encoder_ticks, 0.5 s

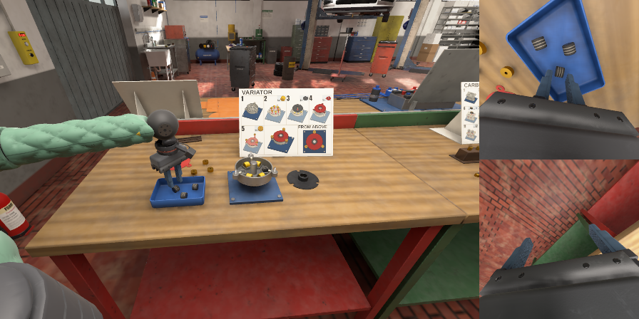R joints 114 78 -100 106 -81 102 -151, 660 -559 224, 0 0 -100, 0 100 0, 110. L joints 99 93 -100 128 -91 89 -61, 517 533 51, 0 0 -100, -100 10 0, 27. Torso joints 623. Head 31 32. Camera 135 46 504, 73 43 -54, 51 -86 0
3346,2934,913,3259,1123,3204,330,110,3173,3108,911,3500,1009,3061,1351,27,623,2398,2413

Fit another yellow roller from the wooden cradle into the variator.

3346,2933,913,3258,1123,3204,330,110,3172,3073,957,3367,1038,3096,1136,36,623,2397,2413
